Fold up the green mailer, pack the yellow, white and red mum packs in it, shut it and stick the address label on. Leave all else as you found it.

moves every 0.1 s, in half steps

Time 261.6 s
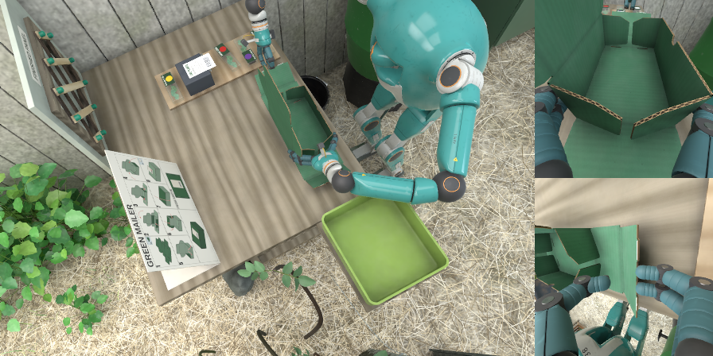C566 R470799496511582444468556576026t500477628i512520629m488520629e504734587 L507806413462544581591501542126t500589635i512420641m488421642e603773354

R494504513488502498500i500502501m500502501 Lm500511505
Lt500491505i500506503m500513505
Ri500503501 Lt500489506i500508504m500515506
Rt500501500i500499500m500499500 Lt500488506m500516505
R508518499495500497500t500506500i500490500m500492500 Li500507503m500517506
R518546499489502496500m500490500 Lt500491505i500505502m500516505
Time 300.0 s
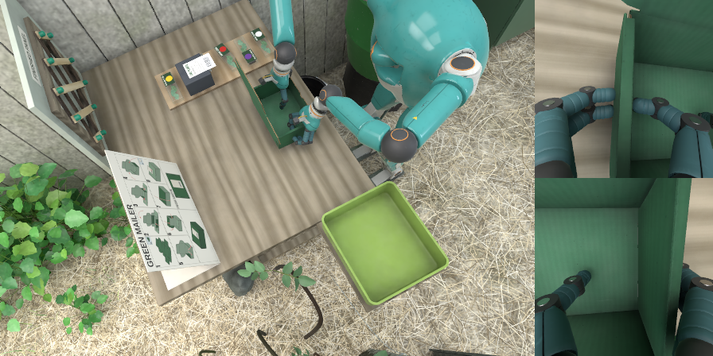C566 R475811471477597498458492590087t500447645i512551647m488552646e492714534 L492810425445583489459485590019t500518627i512483629m488482629e564739372

L500514498487500496500t500496499i500505499
Rt500497501 L501516496489498496500m500505500
L503516493491500495500t500495499i500506499
L501518494t500494499
L501522494t500493498
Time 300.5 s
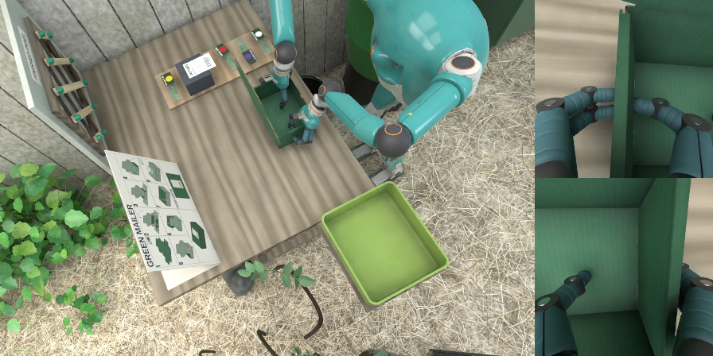C566 R475811471477597498458492590087t500447646i512551647m488552646e492714534 L492811425446582480459496591017t500518628i512485629m488484629e560739376

L501524494
Rt500497500 L501524494
L501524492
L503526492
L503526492499498496500
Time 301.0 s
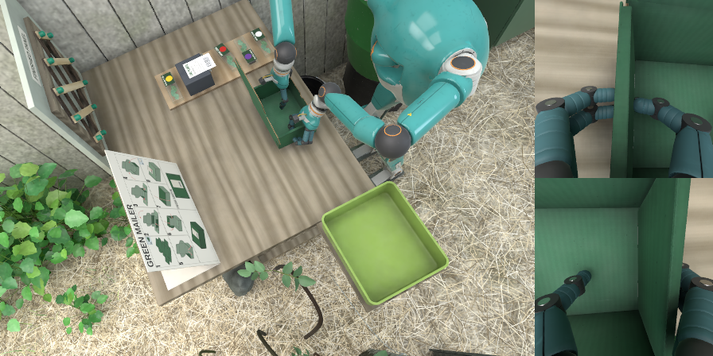C566 R475811471477597498458492590087t500447646i512551647m488552646e492714534 L493813425446582480459495591017t500519628i512485629m488484629e560740375

hold
hold
L501520492t500490496i500506498m500506498
L501518492t500484492i500511495m500511495
L501516492t500482490i500513494m500513494
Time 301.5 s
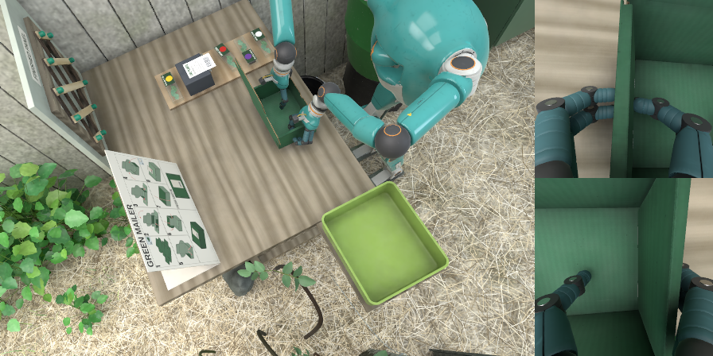C566 R475811471477597498458492590087t500447646i512551647m488552646e492714534 L493813424447582480458496591016t500518628i512485629m488485629e560740376

L501514492t500481489i500514493m500514493
L501512494i500515493m500514493
Lt500482490m500514493
Li500515493m500514493
Lt500484490i500515493m500515493
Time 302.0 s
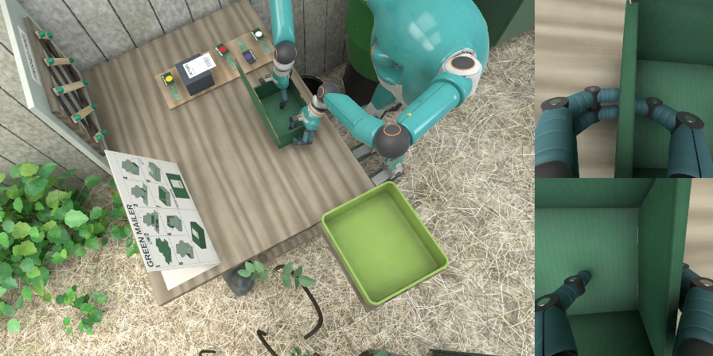C566 R475811471477597498458492590087t500448646i512551647m488552646e492714534 L493813424449583478457497590005t500511627i512489628m488488629e560740376

Lt500485490i500515492m500515492
hold
Rt500497500
hold
Lt500487491i500513493m500513493
L498514498t500490494i500511496m500510496
L498516498t500493496i500508497m500508497
L498518498t500495497i500507498m500506498
L498520498t500496498i500506498
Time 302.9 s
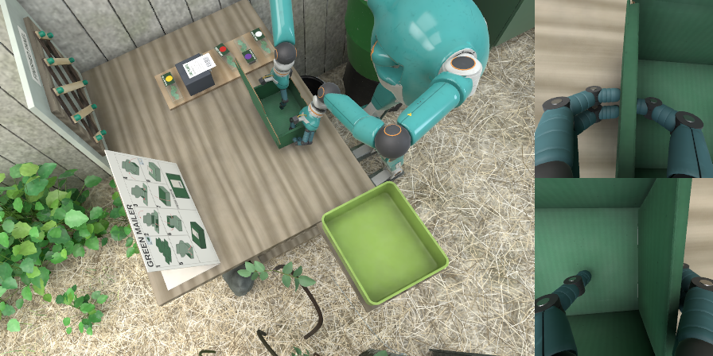C566 R475811471477597498458492590087t500448645i512551647m488552646e492714534 L493813424448583478458497591005t500511628i512489629m488489629e560740376

L498522498i500505498m500505498
L498524500t500497499
L498526500i500504499m500503499
L498528498
L498532498
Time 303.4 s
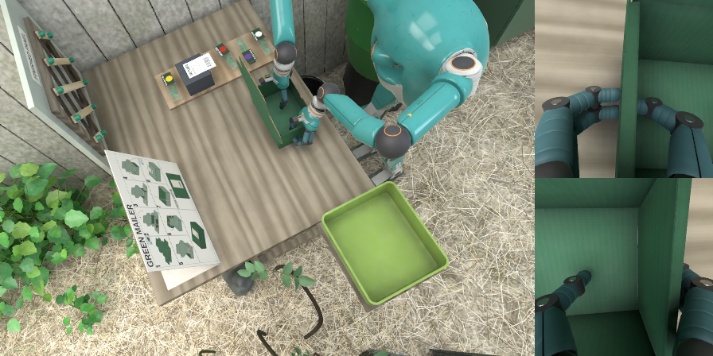C566 R475811471477597498458492590087t500448645i512551647m488552646e492714534 L493814424449583479457497590005t500511628i512489629m488489629e560740376

Rt500497501 L498534498t500498499i500504499
L498538498
L498540498
Li500504499
Lm500503499
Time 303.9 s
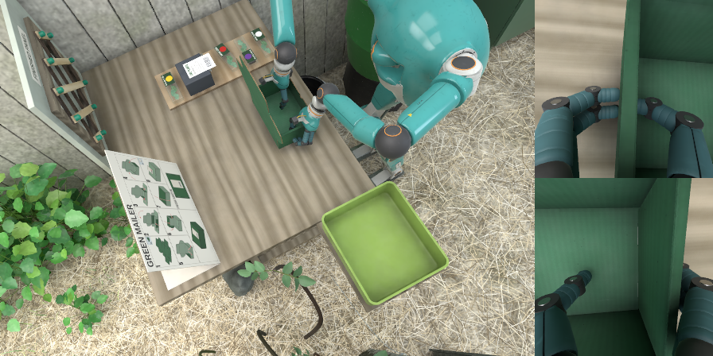C566 R475811471477597498458492591086t500448646i512551647m488552646e492714534 L493814424450584480458496590006t500511627i512489629m488488629e560740376

hold
Li500504499
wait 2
R498506502t500493500i500504500m500503500 L499524496495502505500t500496498i500506498m500506498
R499496504t500501500i500496500m500495500 L499514494492502503500t500494497i500508497m500507498
R493494507501498508500t500512494i500488494m500488494 L499510494m500507497
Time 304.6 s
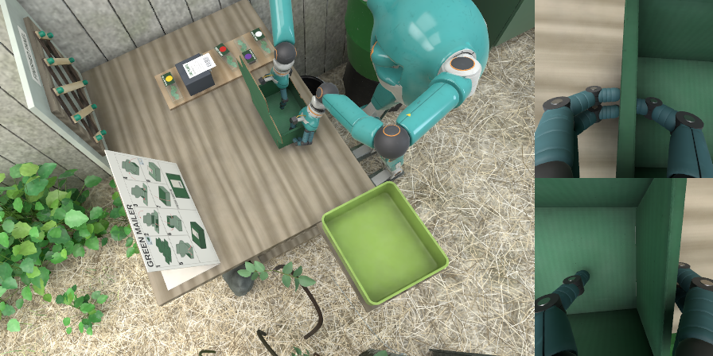C566 R475810471476597500458490590088t500446646i512551647m488551646e493714534 L493814424451584479458499591005t500511628i512490630m488489629e560740376

R487494510492498513500t500514495i500488495m500488495 L499508496t500492496m500507497
R487496510488498514500t500511494i500487488m500487488 Li500508496m500507497
R487500510488500514500t500507494i500488488m500487488 L497510496497500505500
R487504510490500514500t500512489i500489490m500488490
R489506508490498514500t500511490i500490495m500489495
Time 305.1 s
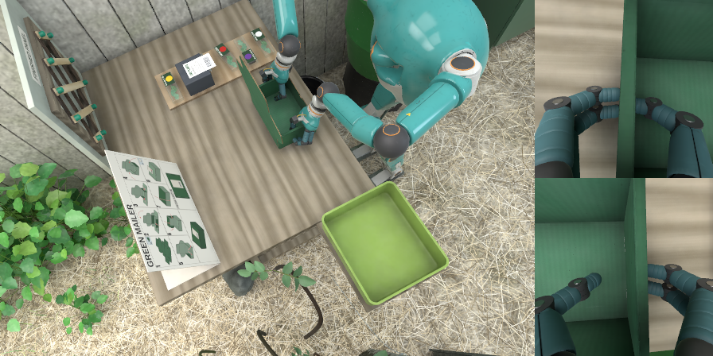C566 R471809474464593489458494591047t500466634i512530632m488529631e493712540 L493814423450584478458499591005t500511628i512490630m488490630e560740376

R491510505490498512500i500491498m500491498
R490510503490500512500t500503497i500487499m500487499
R490510503490500514500t500503500m500493500e491524524
R490512503490500514500t500505500i500495500m500495500e491526522
R491512505490500512500t500509500i500496500m500496500e493524519 Le498500500
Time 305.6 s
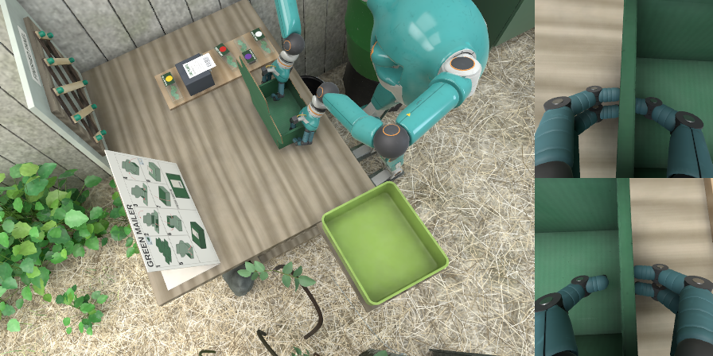C566 R468811475453586480458498591027t500474630i512517631m488518631e492717546 L493814423450584477458499591005t500511628i512490630m488490630e560740376

R492508503492498511500t500501500i500499500m500499500
R494506501495500507500t500503498i500496498m500496498
R498504500498500502500t500504500i500499500m500499500
Rt500506500
Rt500505501i500500501m500500501
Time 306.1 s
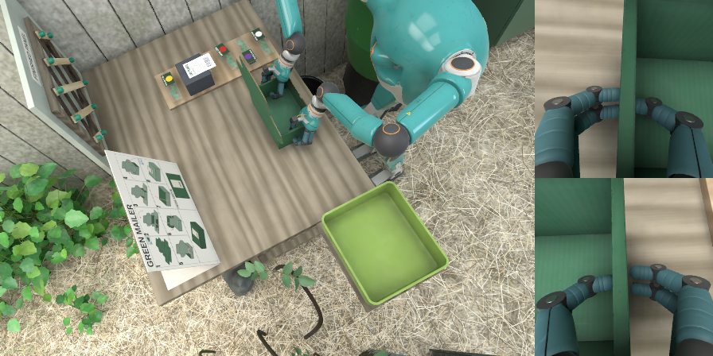C566 R468812476449583477458499591017t500481629i512515630m488516630e491719548 L493814423450584477458499591005t500511628i512490630m488490630e560739376

Rt500501500i500499500m500499500
R498502498t500503498i500496498m500496498
Rt500501500i500499500m500499500
R500504498t500504498i500498499m500498499
R500510500t500504501i500496501m500496501
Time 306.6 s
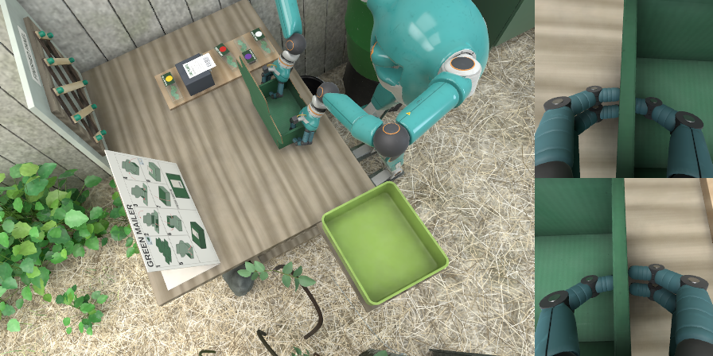C566 R468812475449583477458499591012t500484628i512513630m488513630e491719548 L493814423450584478458499591005t500511628i512490630m488490630e560739376

R500516500t500504501
R498522500t500499501i500496501m500496501
R498528502t500499500i500499500m500500501
R498534502t500503498i500497498m500498498
R498538502t500508496i500494496m500495496 L498510498
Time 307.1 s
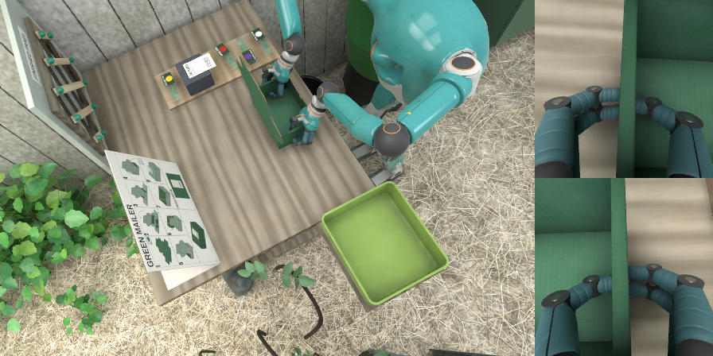C566 R468813475451584477457500590007t500487629i512511631m488511631e491720548 L493814423450584477458499591005t500511628i512490630m488490630e560739376

R496532503t500510494i500492495m500492495
R496522503t500508496 L497510496
R496514503t500508496i500491496m500492496 L497508492
R496506499 L496506486
R489500481m500492496e497500478 L492502475499498504500
